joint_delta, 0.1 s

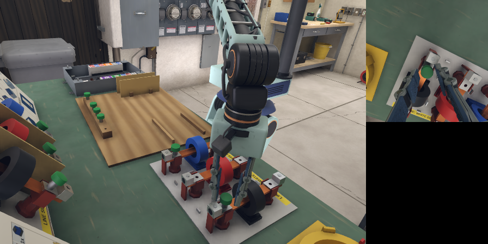R joints -28 64 40 54 -37 73 -159, 502 462 104, 0 0 -100, 64 -77 0, 36. Torso joints 412. Base. Camera 816 727 491, -50 -72 -48, -83 55 5

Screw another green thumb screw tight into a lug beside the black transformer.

R506504515501485504400464 B500500500
